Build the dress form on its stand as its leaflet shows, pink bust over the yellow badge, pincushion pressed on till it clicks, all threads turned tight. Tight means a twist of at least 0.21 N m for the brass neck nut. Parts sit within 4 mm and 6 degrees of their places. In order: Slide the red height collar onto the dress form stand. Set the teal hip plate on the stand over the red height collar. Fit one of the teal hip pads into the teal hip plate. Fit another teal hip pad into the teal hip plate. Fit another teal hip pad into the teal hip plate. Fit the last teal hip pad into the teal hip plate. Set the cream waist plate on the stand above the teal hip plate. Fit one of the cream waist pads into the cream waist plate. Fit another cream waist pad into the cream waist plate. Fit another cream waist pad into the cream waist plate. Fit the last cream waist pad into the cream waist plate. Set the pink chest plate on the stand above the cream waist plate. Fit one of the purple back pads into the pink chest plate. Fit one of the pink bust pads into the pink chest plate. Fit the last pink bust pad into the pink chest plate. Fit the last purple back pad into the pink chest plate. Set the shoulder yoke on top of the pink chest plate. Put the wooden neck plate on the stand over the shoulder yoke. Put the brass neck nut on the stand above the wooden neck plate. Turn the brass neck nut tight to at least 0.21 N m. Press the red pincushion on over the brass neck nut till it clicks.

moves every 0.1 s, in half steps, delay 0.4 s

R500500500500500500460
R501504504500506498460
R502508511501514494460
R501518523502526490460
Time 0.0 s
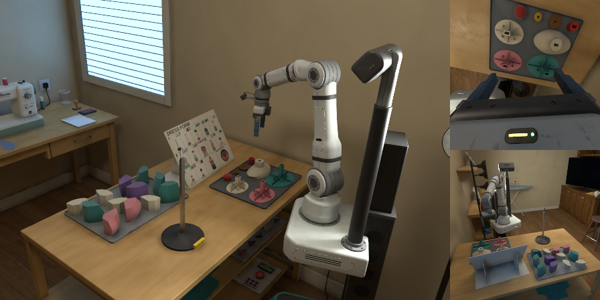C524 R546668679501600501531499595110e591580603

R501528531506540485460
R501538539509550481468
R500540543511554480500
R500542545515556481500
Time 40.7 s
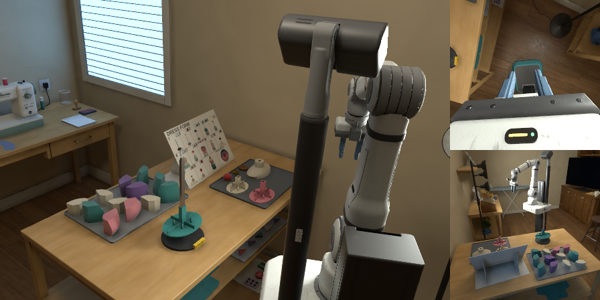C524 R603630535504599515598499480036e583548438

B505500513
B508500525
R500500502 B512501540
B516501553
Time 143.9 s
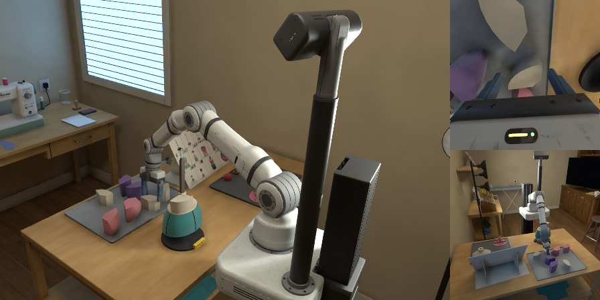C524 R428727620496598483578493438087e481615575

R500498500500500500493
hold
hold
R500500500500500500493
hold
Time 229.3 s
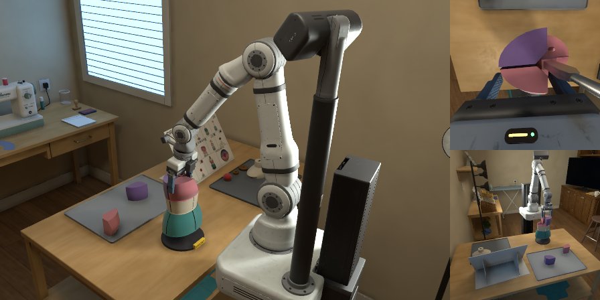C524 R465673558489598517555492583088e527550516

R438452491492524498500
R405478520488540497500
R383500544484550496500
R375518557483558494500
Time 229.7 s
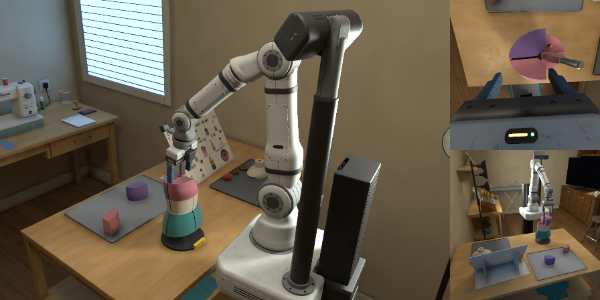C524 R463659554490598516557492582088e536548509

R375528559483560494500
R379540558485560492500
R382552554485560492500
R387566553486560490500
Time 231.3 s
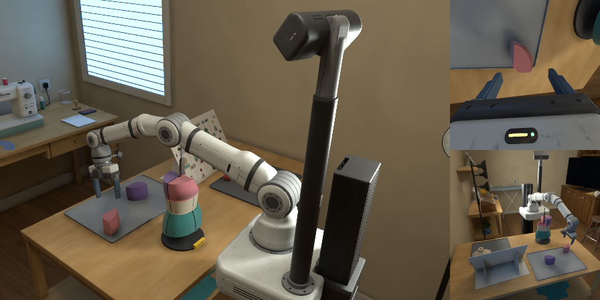C524 R393708583515596475587476457088e461622553

hold
hold
R503516495500500500487
R506532491
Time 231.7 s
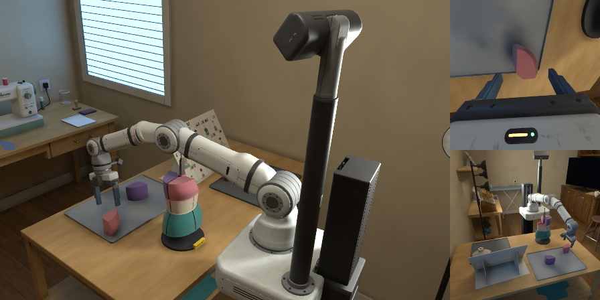C524 R392711582514596476587476456088e460624553

R508546485
R508548485
R507544487
R506536491
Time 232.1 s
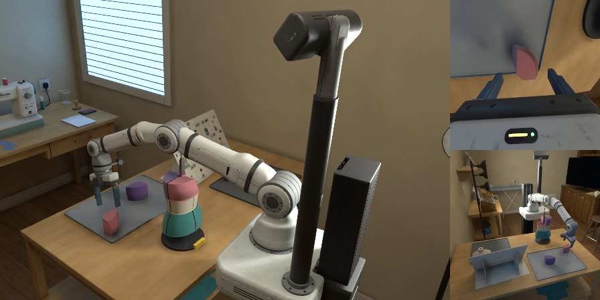C524 R393715582514596475587476456077e460625553

R503522495
hold
hold
hold
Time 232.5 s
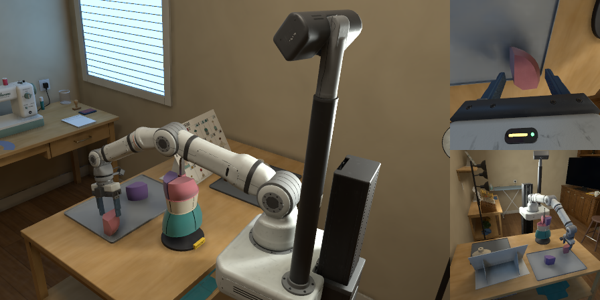C524 R394723579514596476587476456075e459627553

hold
R500498500500500500493
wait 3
R500500500500500500493
hold
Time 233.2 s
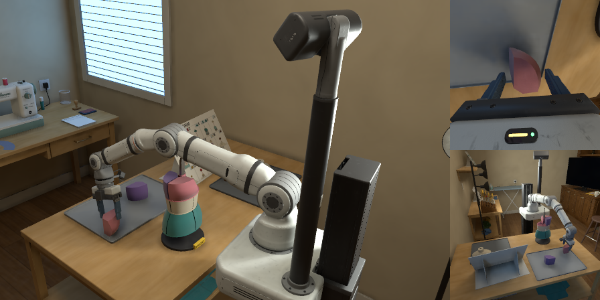C524 R394725579514596475587476456075e459628552

R500500500500500500493
hold
R500500500500500500493
hold
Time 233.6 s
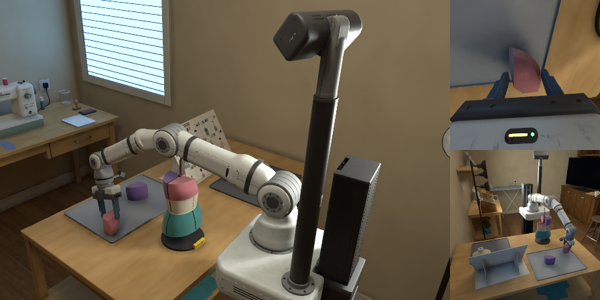C524 R394724579514596475587476456061e459628552

hold
hold
hold
hold
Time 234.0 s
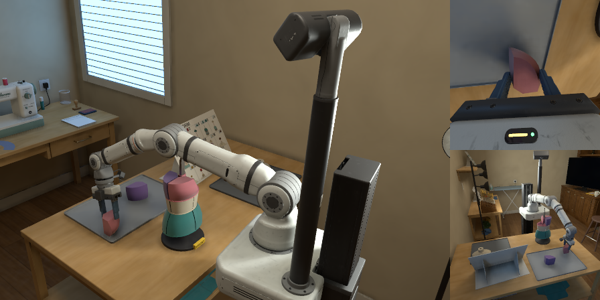C524 R394725579514596475587476457054e459628552

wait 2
R502496500
R502478500
R500456500
R498428500
R498412500
R500402502
R507402504
R529404517
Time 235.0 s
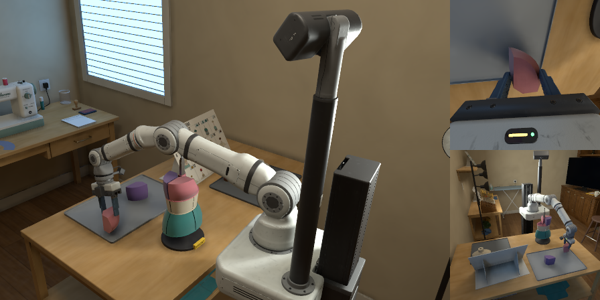C524 R394719579514596476587476456054e459625552

R554410531
R583420547500500500500
R602432553
R615440550500498500500
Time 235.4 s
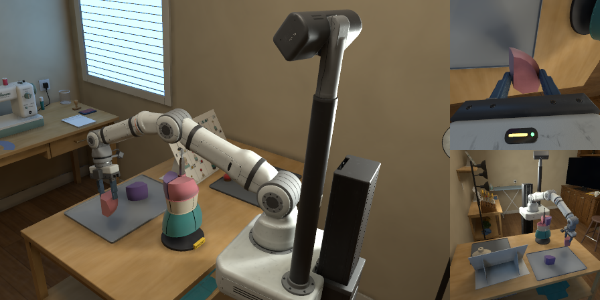C524 R395700580514596476587476456054e462614551

R619444543
R624448532500498498500
R628450524500498498500
R630454515500496498500
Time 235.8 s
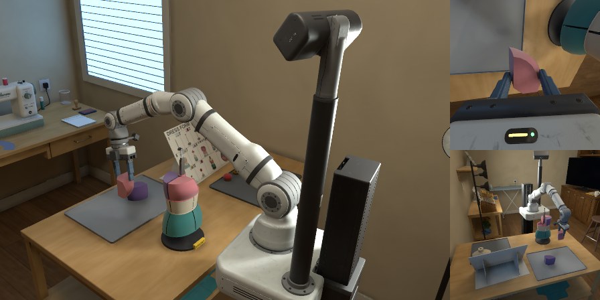C524 R412685589514596476587477456054e473597553

R632456505
R633460493500496498500
R635464487
R635470477499496498500
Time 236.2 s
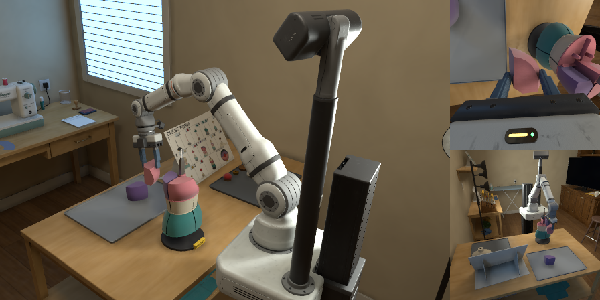C524 R437674595514596476587477458054e489580553

R629474469498496500500
R609480458
R580488451
R532496442499498498500
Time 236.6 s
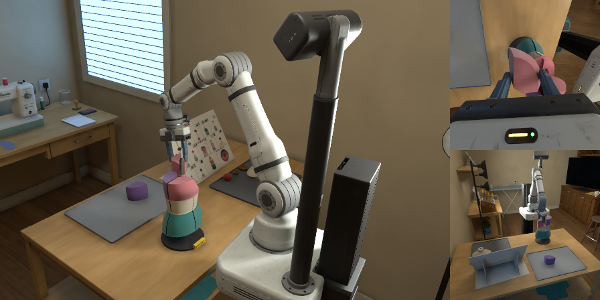C524 R464667593515596477588477459054e506566548

R490502438
R470504444
R471504456
R483500477
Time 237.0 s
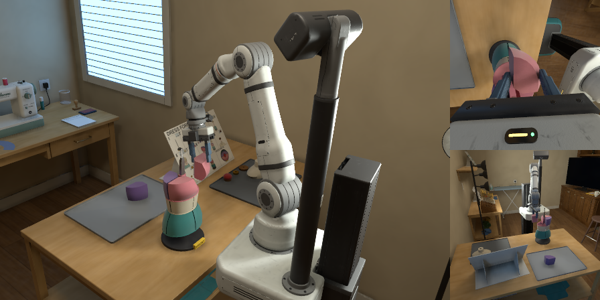C524 R484663585515596476589477461054e520556538

R494500492
hold
hold
R492504500500496500500
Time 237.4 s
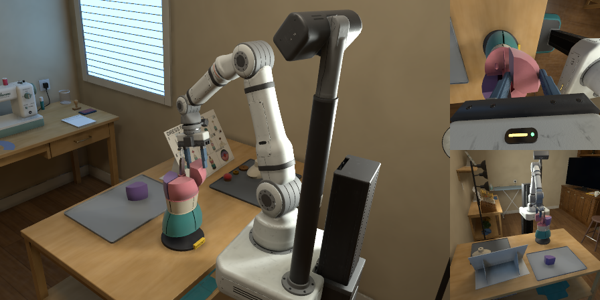C524 R480664574516596476589475462054e521554532

R486508499500494500500
R486516499
R492520500502498500500
R498522500
R500522500
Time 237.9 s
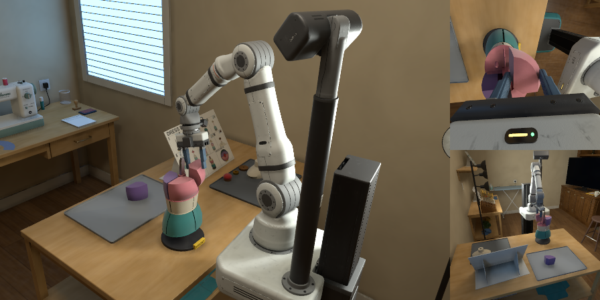C524 R478665574516596476590476463054e519555533

R500522500
R500520500
R498512500
R498504500
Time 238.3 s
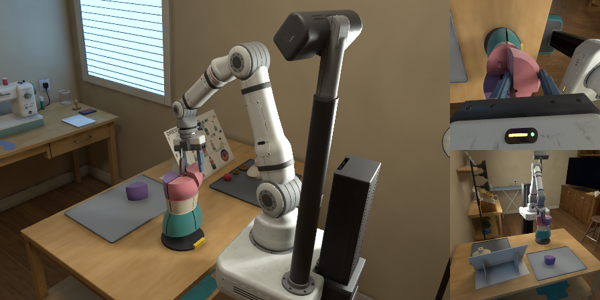C524 R477668574517596477590476464054e518556534

hold
hold
R500500502500498500525
hold
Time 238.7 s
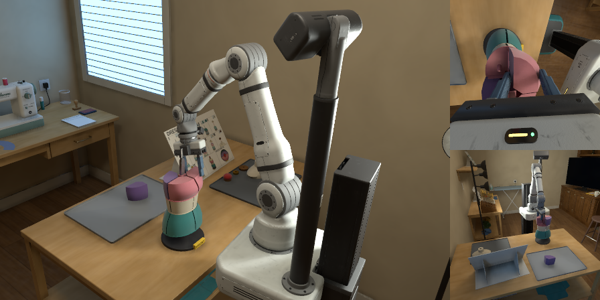C524 R477672574517596477590476464054e516557535

hold
hold
hold
hold
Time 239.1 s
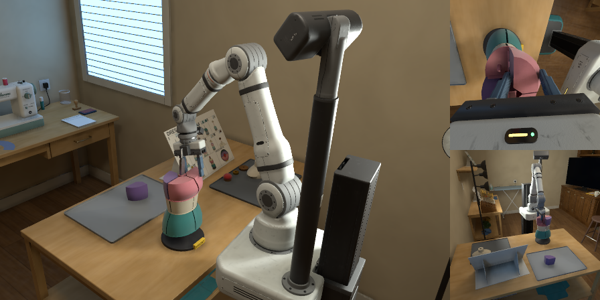C524 R477672574517596477590475465059e516557536

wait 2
R498490501
R494472507
R487458520502502500500
R478456532504502501500
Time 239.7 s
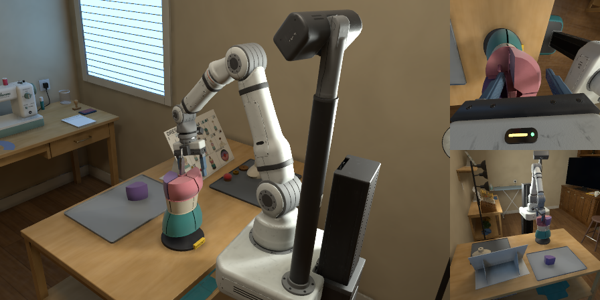C524 R477672574517596477590476465079e516557536

R461476550510504502500
R443508569516506502500
R429536584520510503500
R418550594523510506500
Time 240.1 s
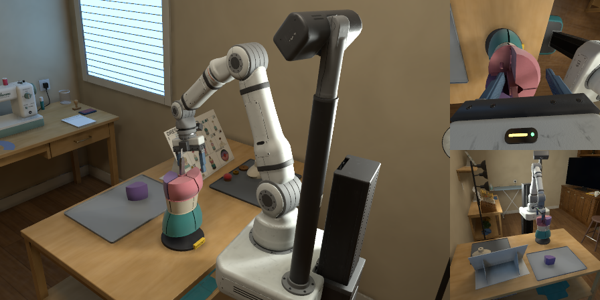C524 R476668576517596477590476464079e517556535

R414556595525510508500
R412558594527510508500
R410560592526512510500
R409564589526512512500
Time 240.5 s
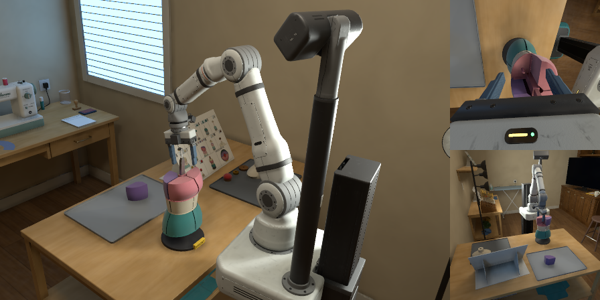C524 R465667588515598486589481458079e511560540

R410566583524510512500
R409568579523510514500
R408572577525508516500
R406574574524508518500
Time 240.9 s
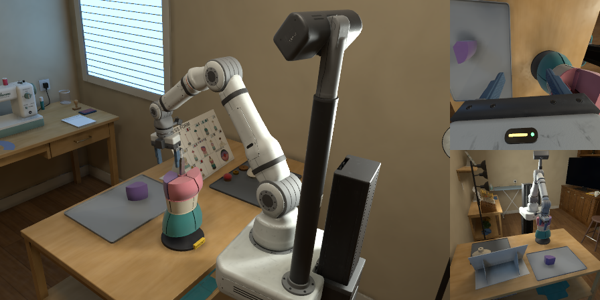C524 R448679607509600502586493450079e498572551

R412576565522508518500
R423576556519506517500
R445568542513504513500
R469554527
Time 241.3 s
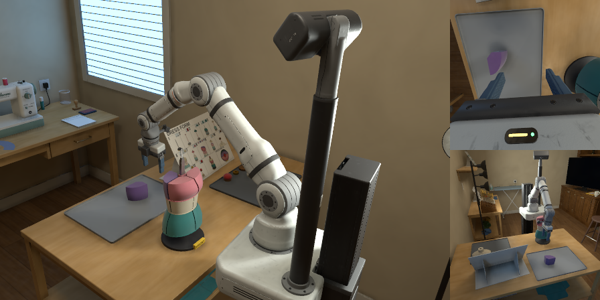C524 R429692624501599517582509444079e487587559

R488534516
R497514505
hold
R500498500
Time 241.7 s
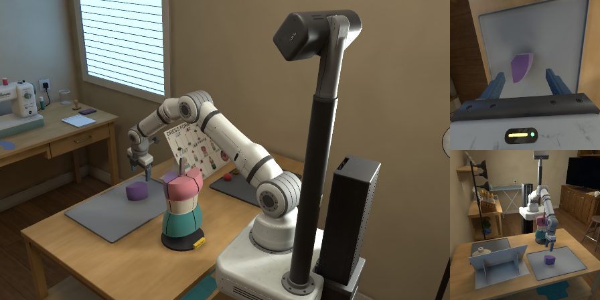C524 R413708636492595530578525442079e477606566

hold
R500502502
R499516504
R498532508
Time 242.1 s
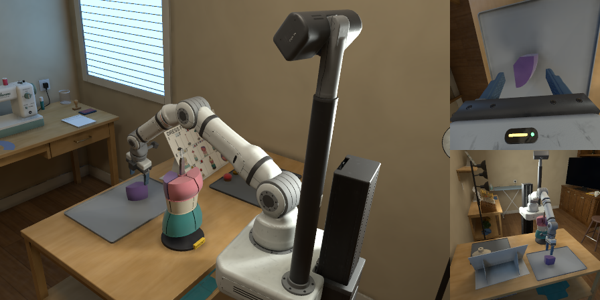C524 R412711637491595530578525442079e476608566

R497546514
R496550516
R495546513
R495536511
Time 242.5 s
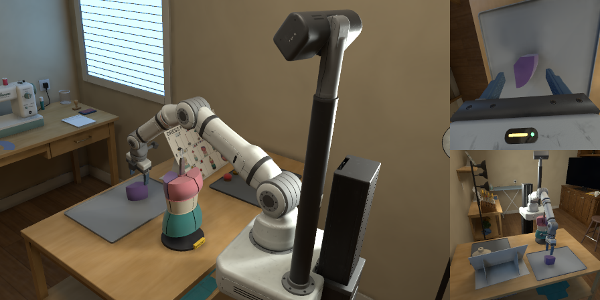C524 R412713638491595530578526442079e476610567

R499520506
hold
hold
hold
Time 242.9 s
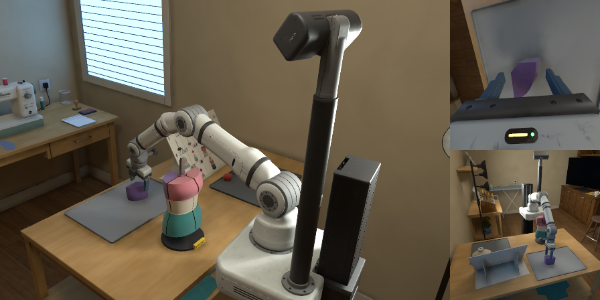C524 R411722640491595530578525442079e474617569

hold
R500500500500500500493
hold
hold
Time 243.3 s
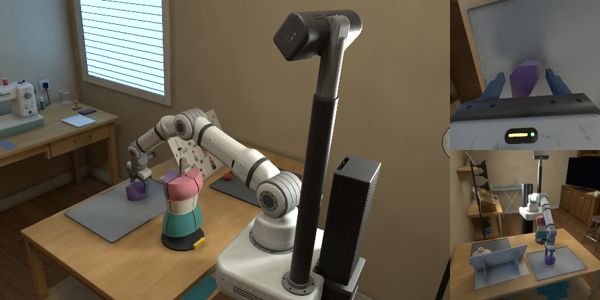C524 R411725641491595530578526442079e474620570

R500500500500500500493
hold
R500498500500500500493
hold
R500498500500500500493
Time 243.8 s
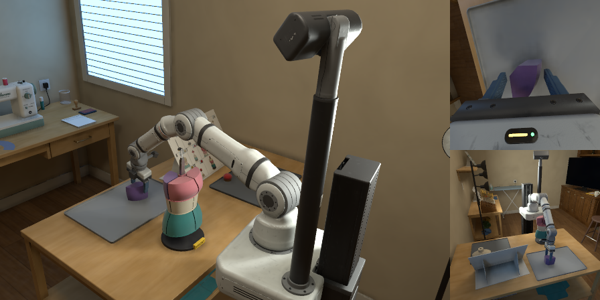C524 R411725641491595530578526442072e474620570

hold
hold
hold
hold
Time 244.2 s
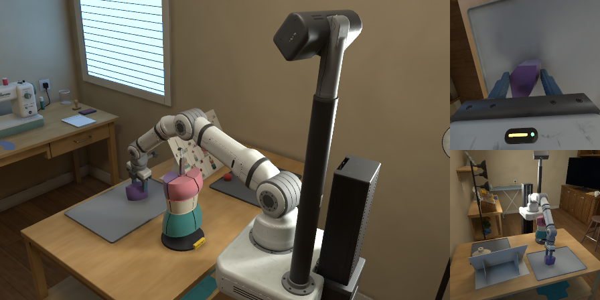C524 R411725641491595530578526442058e474620570

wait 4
R500488500
R500466500
R503450497500496498500
R510448494499486494500
R517454490498472489500
R526462486496460483500
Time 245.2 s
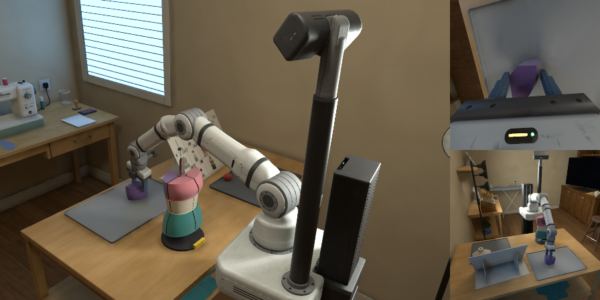C524 R411723641491595530578526442057e474620570

R531464481494450480500
R534464479493444478500
R536462478493440480500
R537462476491440479500
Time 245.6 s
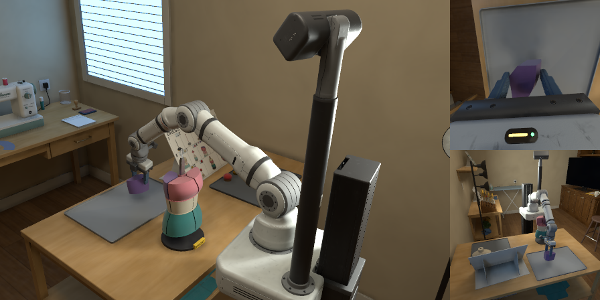C524 R413714640492596529586521453057e476612568

R537462474490440481500
R535464473490440481500
R536464471490440483500
R536462470489440485500
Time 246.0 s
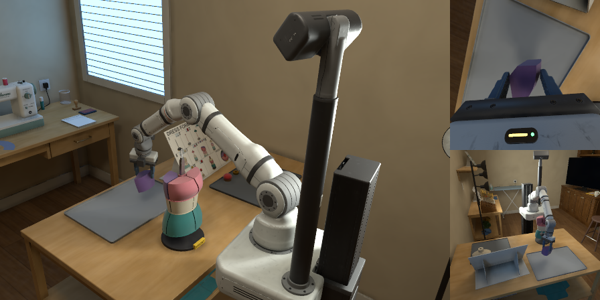C524 R420706635497597522599506490057e479604567

R536462470487438487500
R536464470486438489500
R535464467486438490500
R535464467486438490500
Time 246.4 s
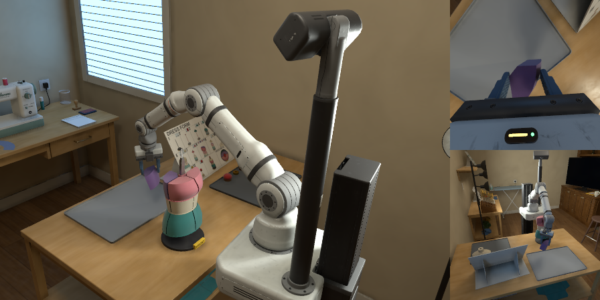C524 R428698629502599514593493537057e484594564

R535462465485438492500
R537464466483440494500
R537464466482440496500
R536464463484438496500
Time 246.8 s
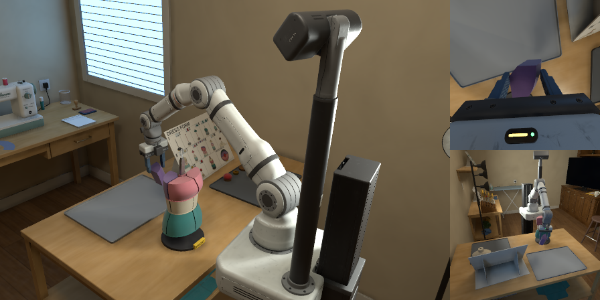C524 R434692623504600507572492569057e488589562

R534466461484438498500
R534464461484438500500
R534464461481440502500
R534464461481440504500
